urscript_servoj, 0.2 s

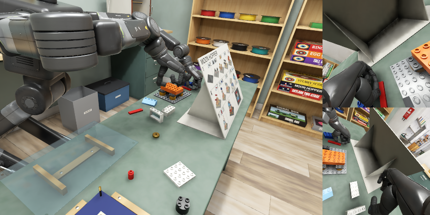R joints 107 42 -95 114 62 -71 67, 532 -101 896, 1 -1 -100, 98 20 0, 24, tips 17 19 106, 16 74 108, 6 43 74, -10 40 66, -22 39 59. L joints 102 36 -116 71 95 -31 7, 672 213 761, 0 0 -100, -88 47 0, 0, tips 17 -39 106, 19 -50 107, 6 -44 65, -10 -42 58, -22 -41 52. Torso joints 189. Base. Camera 492 -760 1173, 1 87 -49, 100 3 8
servoj([1.8733, 0.7250, -1.6516, 1.9903, 1.0786, -1.2421, 1.1677]) # right
rq_move(190) # right
set_thumb([0.017, 0.019, 0.106]) # right
set_index([0.016, 0.074, 0.108]) # right
set_middle([0.006, 0.043, 0.074]) # right
set_ring([-0.010, 0.040, 0.066]) # right
set_little([-0.022, 0.039, 0.059]) # right
servoj([1.7799, 0.6337, -2.0178, 1.2413, 1.6647, -0.5497, 0.1295]) # left
rq_move(255) # left
set_thumb([0.017, -0.039, 0.106]) # left
set_index([0.019, -0.050, 0.107]) # left
set_middle([0.006, -0.044, 0.065]) # left
set_ring([-0.010, -0.042, 0.058]) # left
set_little([-0.022, -0.041, 0.052]) # left
set_torso([0.189])
set_base([0.000, 0.000, 0.0000])

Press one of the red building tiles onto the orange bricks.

servoj([1.8746, 0.7271, -1.6509, 1.9936, 1.0788, -1.2433, 1.1688]) # right
set_thumb([0.016, 0.019, 0.107]) # right
set_index([0.016, 0.075, 0.108]) # right
set_middle([0.006, 0.043, 0.073]) # right
set_ring([-0.010, 0.041, 0.066]) # right
set_little([-0.021, 0.039, 0.058]) # right
servoj([1.8095, 0.6458, -2.0089, 1.2649, 1.6611, -0.5798, 0.1400]) # left
set_thumb([0.018, -0.039, 0.106]) # left
set_index([0.019, -0.052, 0.107]) # left
set_middle([0.006, -0.044, 0.067]) # left
set_ring([-0.010, -0.041, 0.059]) # left
set_little([-0.021, -0.040, 0.053]) # left
